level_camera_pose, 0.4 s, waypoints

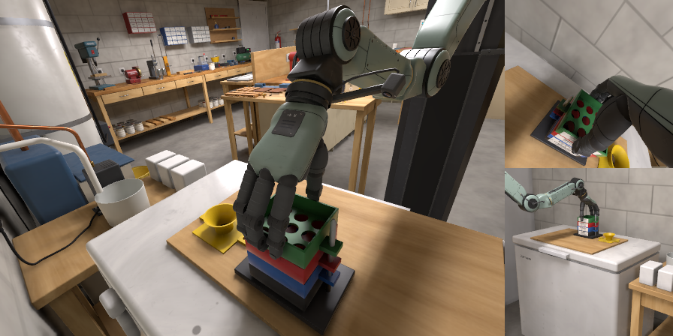R 40 235 272, 0 100 0, -65 0 -76, 99, tips 18 -1 148, 27 117 150, 5 117 150, -16 117 145. Camera 373, -5 46 88, 100 10 0
R510559318500600500435500424099t500500500i500500500m500500500r500500500

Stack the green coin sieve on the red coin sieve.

R510559318500600500435500424112t500491500i500506500m500506500r500506500
